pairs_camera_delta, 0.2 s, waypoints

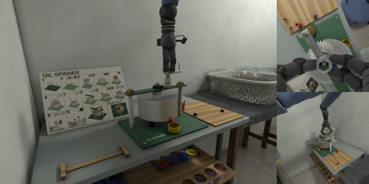R 140 -95 756, 3 98 21, -8 22 -97, 21, tips 0 -22 158, 15 23 160, -15 20 160. Base. Camera 353, -4 -97 -25

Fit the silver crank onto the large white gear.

position x=+1 y=+6 z=+1 rotation rx=-0.2 ry=+0.6 rz=-0.3 grip=-15 thumb thumb_x=+0 thumb_y=+7 thumb_z=-3 index index_x=+0 index_y=-9 index_z=-5 middle middle_x=+0 middle_y=-5 middle_z=-2 | base forward=+0 left=+0 turn_left=+0.0
